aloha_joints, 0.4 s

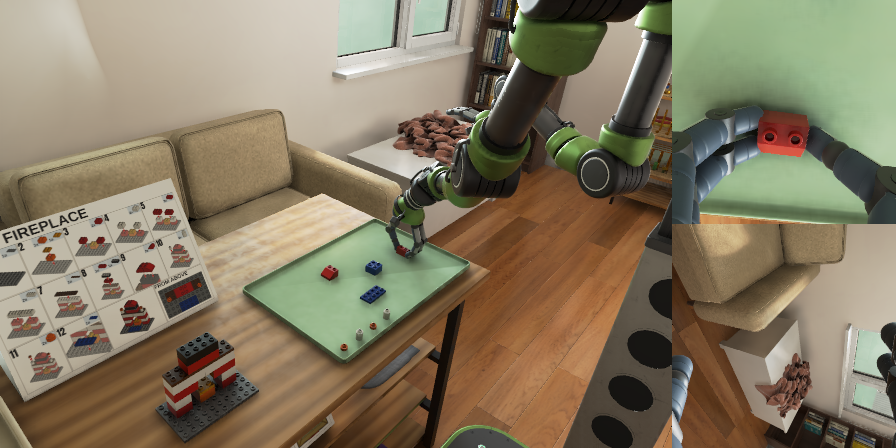R joints 25 -6 115 0 -89 -13, 538 -411 269, 83 -23 -50, 51 -4 86, 126, tips 0 -75 146, 12 74 147, -12 74 147. L joints -46 24 44 -41 -47 -109, 495 -125 24, 0 1 -100, 100 4 0, 26, tips 0 20 144, 12 -22 146, -12 -23 146. Torso joints 747. Base. Camera -146 858 751, 58 -64 -50, -72 -69 4
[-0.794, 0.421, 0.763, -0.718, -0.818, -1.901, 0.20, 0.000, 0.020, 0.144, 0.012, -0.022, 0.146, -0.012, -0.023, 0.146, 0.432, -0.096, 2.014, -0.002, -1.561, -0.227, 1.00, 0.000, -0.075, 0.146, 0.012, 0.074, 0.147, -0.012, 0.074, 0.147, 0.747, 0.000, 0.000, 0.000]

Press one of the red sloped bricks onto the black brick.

[-0.796, 0.362, 0.953, -0.648, -0.919, -2.008, 0.08, 0.000, -0.003, 0.134, 0.012, -0.001, 0.139, -0.012, -0.002, 0.139, 0.433, -0.096, 2.014, -0.001, -1.561, -0.227, 1.00, 0.000, -0.075, 0.146, 0.012, 0.074, 0.147, -0.012, 0.074, 0.147, 0.747, 0.000, 0.000, 0.000]
